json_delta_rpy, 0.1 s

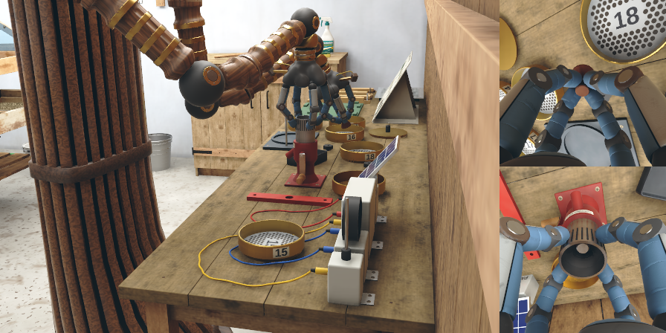R 431 317 189, 0 0 -100, 71 71 0, 52, tips 0 -36 177, 36 -1 178, 1 36 177, -36 -1 177. L 416 674 127, 27 34 -90, 60 -79 -12, 11, tips 0 15 178, 15 0 178, 0 -15 179, -15 0 178. Camera 1098 -1181 555, -48 83 -29, 87 49 -4

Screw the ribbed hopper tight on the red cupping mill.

{"right": {"position": {"x": 0.4, "y": -0.1, "z": -0.3}, "rotation": {"roll": 0.1, "pitch": -0.2, "yaw": -11.7}, "grip": 0.19}, "left": {"grip": 0.00, "middle": {"middle_x": 0.8, "middle_y": -1.0, "middle_z": 1.0}}}
